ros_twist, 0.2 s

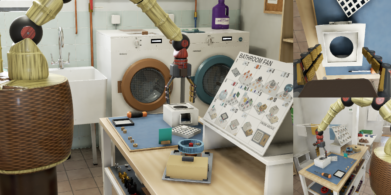R 701 -192 118, 1 0 -100, -93 37 -1, 106. Base. Camera -640 -1631 616, 60 76 -24, 78 -62 0

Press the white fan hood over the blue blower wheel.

twist: {linear: {x: 0.000, y: 0.000, z: 0.000}, angular: {x: 0.00, y: 0.00, z: 0.00}}
gripper: {position: 0.106}
cmd_vel: {linear: {x: 0.000, y: 0.000}, angular: {z: 0.00}}
